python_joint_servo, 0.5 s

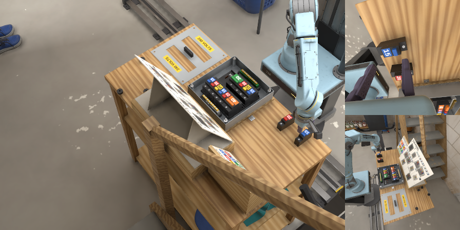R joints -24 26 27 103 -28 60 129, 408 343 102, 0 6 -100, 100 0 0, 54. Torso joints 452. Base. Camera 1255 812 1613, -27 -47 -84, -81 59 -6
arm.servo_j([-0.415, 0.449, 0.467, 1.804, -0.490, 1.047, 2.258])
arm.gripper.move(0.054)
torso.move(0.452)
base.move(0.000, 0.000, 0.000)

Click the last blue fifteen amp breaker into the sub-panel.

arm.servo_j([-0.491, 0.491, 0.439, 1.741, -0.553, 1.120, 2.297])
